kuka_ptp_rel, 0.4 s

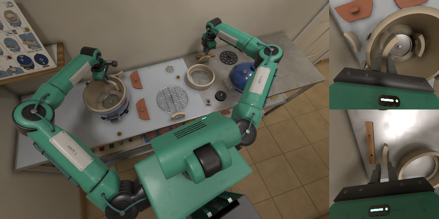R joints 105 60 -116 69 -78 80 -75, 651 -565 104, 0 0 -100, -99 15 0, 19. L joints 115 20 -123 75 -59 75 97, 697 133 182, -1 -2 -100, -81 59 0, 13. Torso joints 576. Base. Camera 63 87 940, 37 -19 -91, -48 -87 -1

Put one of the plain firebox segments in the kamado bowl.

R: PTP_REL {A1 0.03, A2 0.07, A3 -0.01, A4 0.16, A5 -0.05, A6 -0.04, A7 0.09}
L: PTP_REL {A1 -4.10, A2 -1.27, A3 -1.23, A4 -1.04, A5 -1.80, A6 -3.74, A7 -0.19}
L: GRIP(0.5)
